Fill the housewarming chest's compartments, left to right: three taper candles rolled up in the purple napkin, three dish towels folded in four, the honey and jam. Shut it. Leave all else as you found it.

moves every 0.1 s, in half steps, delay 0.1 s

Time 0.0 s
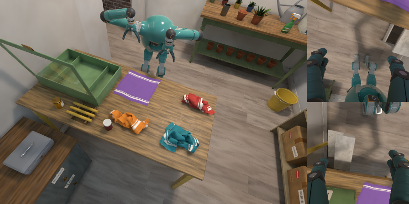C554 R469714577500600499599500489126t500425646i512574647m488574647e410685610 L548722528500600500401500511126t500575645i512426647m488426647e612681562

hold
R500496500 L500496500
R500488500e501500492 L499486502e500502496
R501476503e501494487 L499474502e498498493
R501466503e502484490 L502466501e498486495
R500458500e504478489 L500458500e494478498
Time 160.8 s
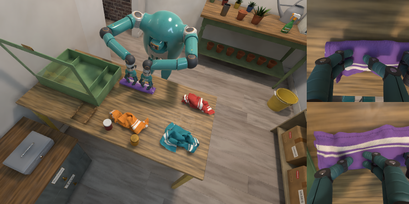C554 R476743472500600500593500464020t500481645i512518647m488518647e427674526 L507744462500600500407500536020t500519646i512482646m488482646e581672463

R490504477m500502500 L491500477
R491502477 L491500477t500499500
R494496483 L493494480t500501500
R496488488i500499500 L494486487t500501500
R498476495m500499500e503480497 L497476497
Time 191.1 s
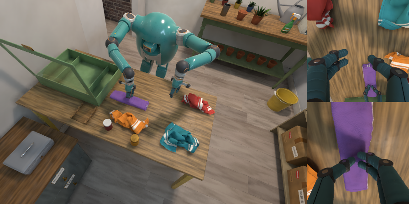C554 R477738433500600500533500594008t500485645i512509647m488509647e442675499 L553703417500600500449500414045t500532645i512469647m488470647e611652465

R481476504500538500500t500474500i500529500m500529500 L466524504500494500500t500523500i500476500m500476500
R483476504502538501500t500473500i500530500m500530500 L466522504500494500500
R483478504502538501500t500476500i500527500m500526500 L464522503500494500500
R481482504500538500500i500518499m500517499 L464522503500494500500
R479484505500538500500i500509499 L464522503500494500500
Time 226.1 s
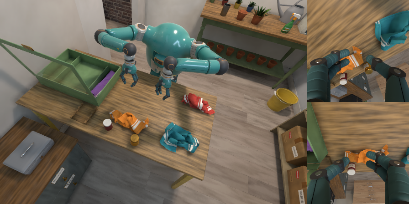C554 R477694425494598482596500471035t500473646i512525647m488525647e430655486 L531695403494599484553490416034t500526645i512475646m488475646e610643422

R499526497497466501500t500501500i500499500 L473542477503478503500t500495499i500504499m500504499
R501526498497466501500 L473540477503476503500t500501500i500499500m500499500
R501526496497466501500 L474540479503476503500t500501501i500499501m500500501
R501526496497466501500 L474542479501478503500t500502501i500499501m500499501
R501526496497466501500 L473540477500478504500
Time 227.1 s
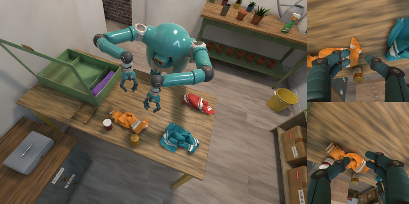C554 R478708423504597478594504534032t500475646i512524646m488525647e426665489 L517717390495599486584497446032t500525646i512476647m488476647e593655418

R501526496497466501500 L474540479500478504500
R501526496497466501500 L473538477500478504500
R500524496497468501500 L474538477501478503500
R499516497497480501500 L483524487501486503500
hold
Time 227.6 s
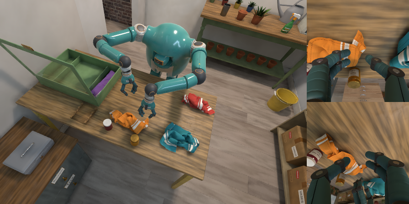C554 R478715422510597478580506560032t500475646i512524646m488525647e425668490 L510727385495599487593500464032t500525646i512476647m488476647e583662418

hold
hold
R504504495499516497500t500499500i500501500 L511498498501510498500
R510506491496530494500 L520496497501520498500
R513508488496536494500 L527496497501522498500
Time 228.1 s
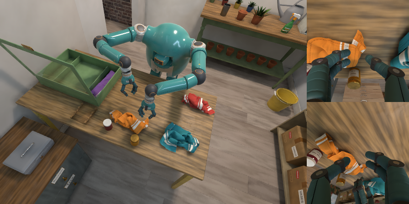C554 R479716421509597476583506555032t500475646i512524646m488525647e425669490 L511727384495599487592499460032t500525646i512476647m488476647e584663418

R513508488495536496500 L527494497500522496500
R512508490495536496500 L525494497500522496500
R512508490494536493500 L525494497501522496500
R512508490494536493500 L525496497501522498500
R513508488495536496500 L526496495501524498500
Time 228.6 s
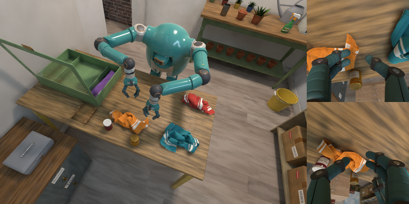C554 R482718418505595468597503524033t500474646i512525647m488525647e426671488 L518726384495599489581497442032t500525646i512476647m488476647e590662417

R513508488495538496500 L527496497501524496500
R511508487496538494500e514500486 L527496497501522496500
R512508490496536494500 L525496497499522497500
R511506489493536495500 L525494497499522497500
R512510490495536496500 L525496497501522496500
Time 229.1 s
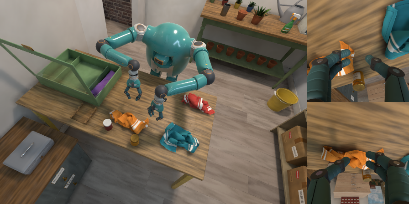C554 R485719415498593463599499490033t500474646i512525647m488525647e430672484 L525725383495599490567495426032t500525646i512476647m488476647e596661417

R513508488496536494500 L525494497501522496500
R514508486496536494500 L525496497501522496500
R511510487495536496500 L524496499501522498500
R513510488493536495500 L522496498501522498500
R516510487494536493500 L522496500500522496500
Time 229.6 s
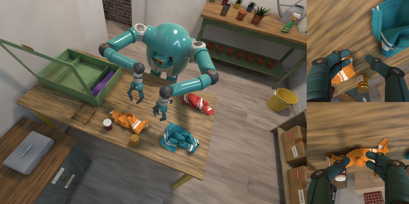C554 R488722411489591461590493458033t500474646i512525647m488525647e435674479 L532723382496600491550495414032t500525646i512476647m488476647e602660417

R514512486493534491500 L522496500501522496500
R513512483490532488500 L522496498501522498500
R515514484486532486500 L522496498501522498500
R515514484487530484500 L522496500501522498500
R515514484485530484500 L519498501503522499500
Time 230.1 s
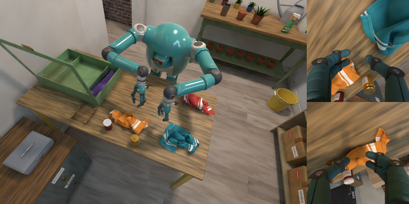C554 R492725407486589456572479434033t500474646i512525647m488525647e440679475 L537722382497600493531494405032t500525646i512476647m488476647e607660417

R515516484485530484500 L520498499503522499500
R517516483485530484500e511520494 L520496499503520499500
R517516483485530484500 L519496501501520498500e512490502
R515516482485530484500 L519498501501522496500
R515516482485528484500 L517496500501522498500
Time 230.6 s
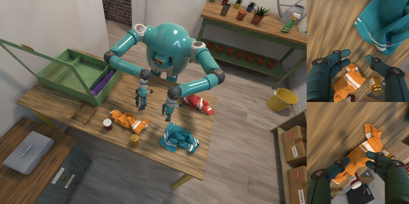C554 R496729402486584448546459422033t500474646i512525647m488525647e443685474 L543722382497600495512495401032t500525646i512476647m488476647e611659418

R515518482487528484500 L517500500503520499500
R517516483485530484500 L517498500503522499500
R517516483485530484500 L519498501503522499500
R517518483485530484500 L519498501503522499500
R515516482485530484500 L519496501501520496500
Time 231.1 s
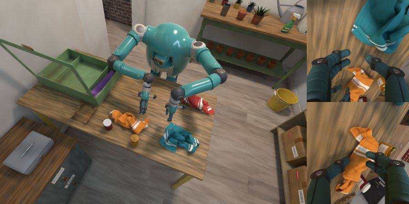C554 R500733397483579440517443420033t500474646i512525647m488525647e448693472 L547721382498600497491497400032t500525646i512476647m488476647e615659419

R515516482485530484500 L517496500501520496500
R517516483487530484500 L517498500501522498500
R517518483487530484500 L517498500503522499500
R518516481485530484500 L519498501503522499500
R515516482486528486500e530520494 L517498500501520498500
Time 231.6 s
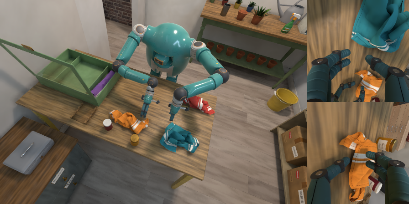C554 R505738392477573436485432428033t500474646i512525647m488525647e456701470 L552720382499600499471499404032t500525646i512476647m488476647e618659419

R510510491490516492500 L511500500501512498500
R503502497
hold
R498500499500500500500 L499500502
hold
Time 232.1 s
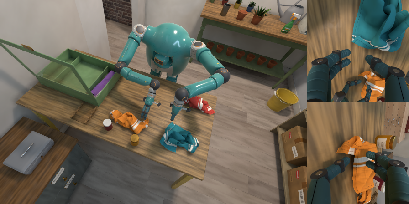C554 R506739390475571434475429434033t500474646i512525647m488525647e460704470 L554720382500600500464500407032t500525646i512476647m488476647e619659420

R501502498 L500500500
R497510492
R494520487
R494524483
R492520482
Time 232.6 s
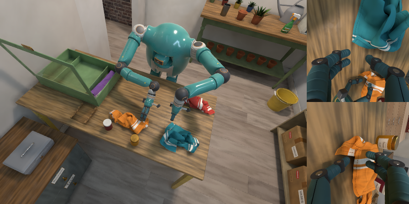C554 R505742388475571434475429434033t500474646i512525647m488525647e460705470 L554720382500600500464500407032t500525646i512476647m488476647e619659420

R494512483
R493506485
R493502485
R493500485
R496500483t500499500
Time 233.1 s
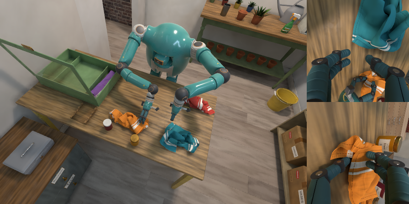C554 R504745384475571434475429434033t500475645i512525647m488525647e461706470 L554720382500600500464500407032t500525646i512476647m488476647e619659420

R496500483
R493500485
R495500485
R497500490
hold
